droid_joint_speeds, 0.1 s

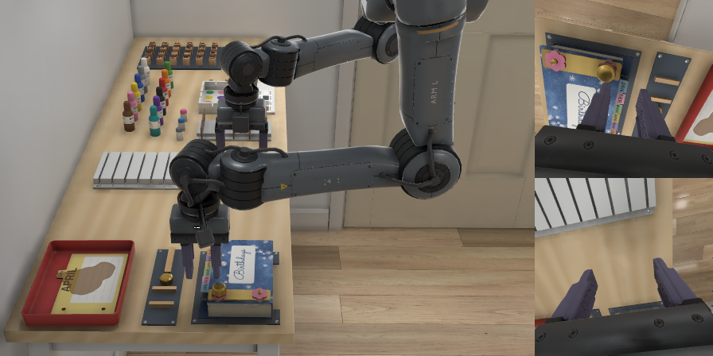R joints -11 11 -37 114 15 -99 -67, 296 -84 123, 0 1 -100, -100 0 0, 75. L joints -13 -3 6 106 -26 -94 -70, 349 238 85, -1 0 -100, 100 1 -1, 36. Torso joints 678. Base. Camera 232 1183 872, 1 -84 -54, -100 -1 1

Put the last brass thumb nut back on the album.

[0.01, -0.01, 0.00, -0.01, 0.00, 0.00, 0.00, 0.20, 0.21, 0.18, -0.47, -0.19, 0.96, 0.00, 1.63, 0.62, 0.000, 0.000, 0.000, 0.00]
